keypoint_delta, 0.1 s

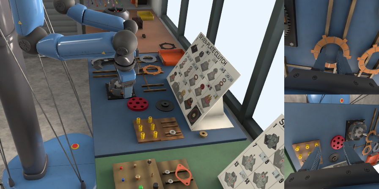R -41 534 815, -2 94 35, -33 -34 88, 63. L -38 675 1196, 0 100 0, -20 0 98, 31. Base. Camera 697, 3 57 82, 100 -4 0

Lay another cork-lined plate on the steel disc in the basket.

R500500500 L500500500498500513503500487 B500500500
